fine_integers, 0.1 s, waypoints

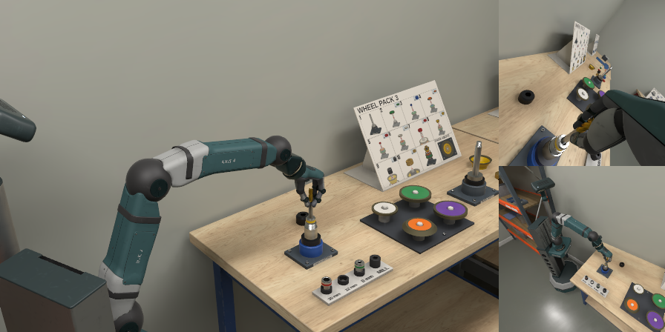R 629 -200 177, 6 1 -100, 92 -39 5, 1, tips 15 38 124, 21 58 125, 4 50 125. Base. Camera -699 -903 1025, 74 50 -44, 54 -84 -5
62876,-19958,17697,25947,17193,831,125,1507,3787,12363,2093,5808,12502,412,5016,12503,0,0,0

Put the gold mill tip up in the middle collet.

62876,-19958,17097,25944,17213,851,0,1697,4880,11951,2041,4939,12216,420,4961,12442,28,0,2
